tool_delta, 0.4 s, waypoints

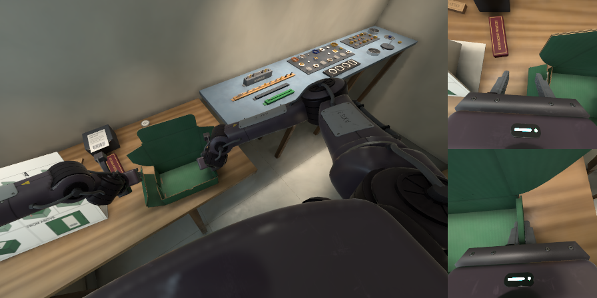R -66 664 385, -19 89 42, 91 0 41, 9. L -349 580 266, -23 83 52, 91 -1 42, 56. Base. Camera 695, 0 82 57, 100 0 0

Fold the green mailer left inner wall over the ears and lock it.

R500500501500500500491 L500554500500500500501 B500500500
